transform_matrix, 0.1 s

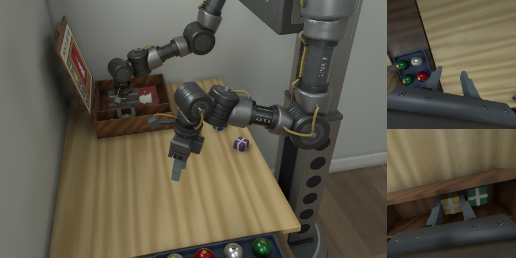R 529 -227 804, 0 0 -100, 100 -4 0, 38. L 423 279 952, 21 0 -98, -49 -87 -10, 44. Base. Camera 545 1004 1610, -18 -79 -58, -97 24 -2
right matrix: 0.039 0.999 -0.002 0.529 0.999 -0.039 -0.003 -0.227 -0.004 -0.002 -1.000 0.804; gripper: 0.038
left matrix: 0.848 -0.488 0.208 0.423 -0.499 -0.866 0.001 0.279 0.179 -0.105 -0.978 0.952; gripper: 0.044
base: 0.000 0.000 0.000

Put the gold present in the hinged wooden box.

right matrix: 0.038 0.999 -0.001 0.529 0.999 -0.038 -0.003 -0.227 -0.003 0.000 -1.000 0.794; gripper: 0.035
